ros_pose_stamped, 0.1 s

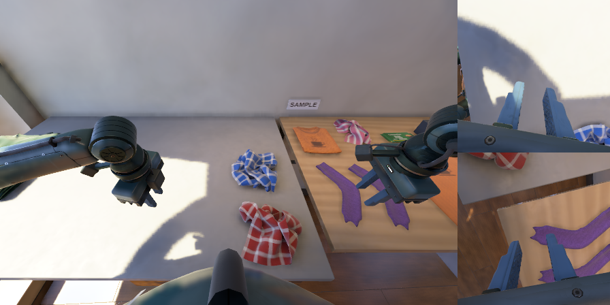R 362 -331 990, 18 1 -98, 98 0 18, 33. L 375 190 957, 15 1 -99, 97 -18 14, 26. Base. Head 0 41. Camera 113 0 1338, 75 0 -66, 0 -100 0
right_pose: {position: {x: 0.3619, y: -0.3306, z: 0.9896}, orientation: {x: 0.702, y: 0.706, z: 0.067, w: 0.061}}
right_gripper: {position: 0.0327}
left_pose: {position: {x: 0.3754, y: 0.1895, z: 0.9566}, orientation: {x: 0.767, y: 0.638, z: 0.060, w: 0.043}}
left_gripper: {position: 0.0259}
base: {forward: 0.0000, left: 0.0000, turn_left: 0.000}
head: {pan: -0.001, tilt: 0.722}

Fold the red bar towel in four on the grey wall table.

right_pose: {position: {x: 0.3618, y: -0.3307, z: 0.9896}, orientation: {x: 0.702, y: 0.706, z: 0.068, w: 0.060}}
left_pose: {position: {x: 0.3657, y: 0.1587, z: 0.9507}, orientation: {x: 0.802, y: 0.595, z: 0.031, w: 0.024}}
base: {forward: 0.0000, left: 0.0002, turn_left: 0.000}
head: {pan: -0.001, tilt: 0.723}
